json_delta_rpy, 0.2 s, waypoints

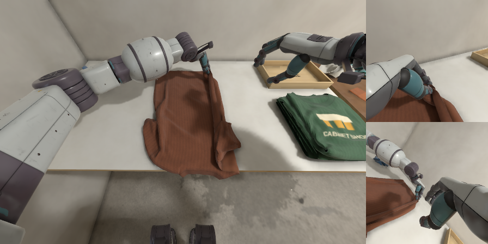R 636 -293 232, 39 16 -90, 75 51 42, 53, tips 21 21 153, 30 95 154, 6 94 155. L 910 -140 62, 3 -47 -88, -100 7 -7, 0, tips 23 -45 154, 31 -64 155, 5 -61 154. Base. Head 0 55. Camera 232 0 492, 57 0 -82, 0 -100 0

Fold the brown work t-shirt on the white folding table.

{"right": {"position": {"x": -30.0, "y": 10.0, "z": -30.0}, "rotation": {"roll": -5.6, "pitch": 8.3, "yaw": 5.6}, "grip": 0.45, "thumb": {"thumb_x": -0.1, "thumb_y": 0.1, "thumb_z": 0.0}, "index": {"index_x": 0.0, "index_y": 0.4, "index_z": -0.3}, "middle": {"middle_x": 0.2, "middle_y": -0.1, "middle_z": -0.3}}, "left": {"position": {"x": 0.4, "y": -0.5, "z": 0.1}, "rotation": {"roll": 0.5, "pitch": 0.0, "yaw": 0.0}, "thumb": {"thumb_x": 3.2, "thumb_y": -37.7, "thumb_z": -16.8}, "index": {"index_x": -3.6, "index_y": 27.1, "index_z": -12.8}, "middle": {"middle_x": 1.5, "middle_y": 9.4, "middle_z": -5.3}}, "base": {"forward": 0.0, "left": 0.4, "turn_left": 0.0}}
